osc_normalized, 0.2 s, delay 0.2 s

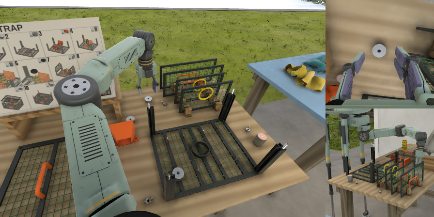R 838 -221 72, 0 0 -100, 0 -100 0, 66. Base. Head -24 44. Camera 231 -34 549, 66 -29 -69, -41 -91 0

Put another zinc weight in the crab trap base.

[0.001, -0.004, -0.086, 0.008, 0.003, 0.000, -0.09, 0.000, 0.000, 0.000, 0.000, 0.000]
